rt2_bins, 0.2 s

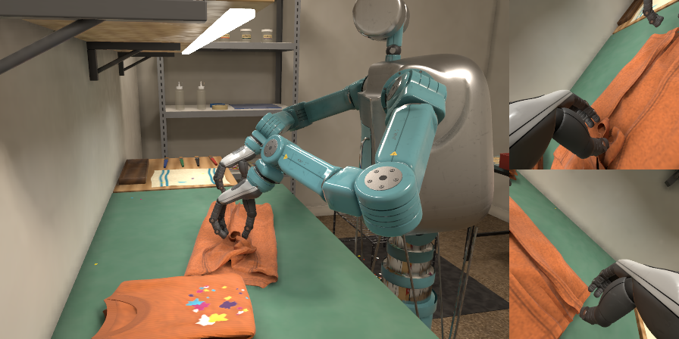R 526 -35 56, 8 2 -100, 96 26 9, 30, tips 15 24 124, 21 69 125, 4 69 125. L 461 261 44, 2 0 -100, -100 8 -2, 32, tips 15 -23 124, 21 -70 126, 4 -70 125. Base. Camera 300 1142 414, 13 -96 -24, -99 -13 0

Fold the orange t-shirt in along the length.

0 128 128 128 128 128 128 175 128 128 128 128 128 128 128 128 128 128 128 123 128 128 128 169 128 128 128 128 128 128 128 128 128 128 128 128
